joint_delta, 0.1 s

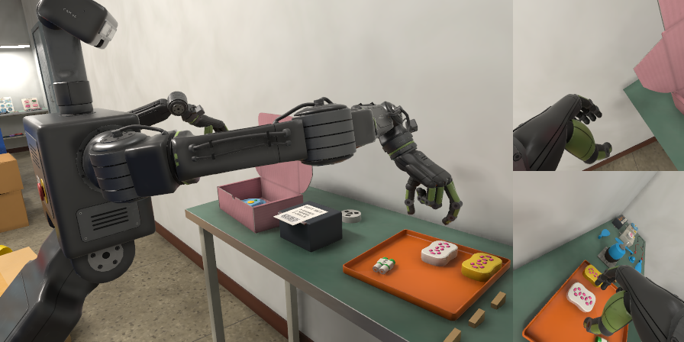R joints 98 39 -103 63 64 -94 104, 604 -406 106, -1 2 -100, 16 -99 -2, 62, tips 15 8 124, 24 85 126, 6 85 125, -10 40 66, -22 39 60. L joints 65 71 -51 107 59 -68 37, 541 373 166, 18 1 -98, -98 -6 -18, 50, tips 15 -15 124, 21 -79 125, 4 -80 125, -12 -80 122, -27 -82 109. Torso joints 319. Base. Camera -125 -833 435, 54 80 -26, 81 -58 -8

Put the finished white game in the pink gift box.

R487472503409497500494501t500500500i500500500m500500500r500501499l500500500 L500501500500500500500499t500500500i500500500m500500500l500500500
